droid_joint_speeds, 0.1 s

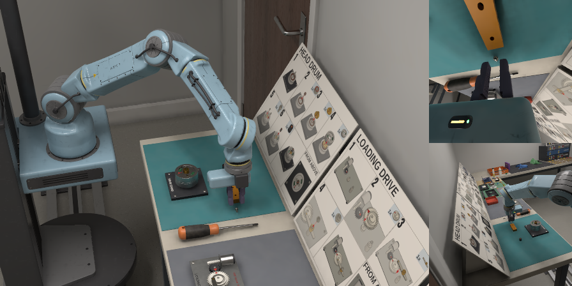R joints 28 53 -42 72 13 71 1, 467 -500 836, 0 -14 -99, 100 -3 1, 18. Torso joints 382. Base. Camera 118 -1781 2006, 17 78 -60, 97 -23 -2

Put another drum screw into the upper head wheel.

[0.00, 0.02, 0.01, 0.02, 0.03, -0.05, 0.01, 0.75, 0.000, 0.000, 0.000, 0.00]
